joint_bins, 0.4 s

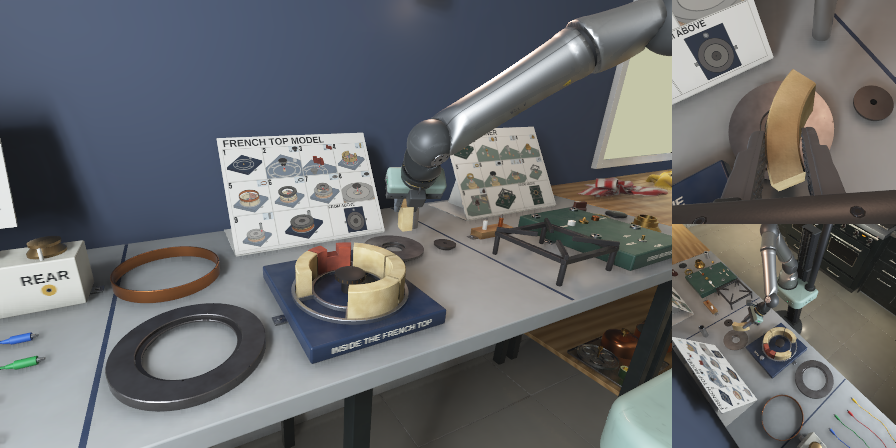R joints 2 30 46 106 100 -60 111, 590 204 1000, 64 -29 -71, -41 -91 0, 27. Torso joints 474. Base. Camera -44 668 1236, 85 -39 -34, -42 -91 1

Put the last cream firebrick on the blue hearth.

127 111 145 144 127 154 105 30 128 128 128 128
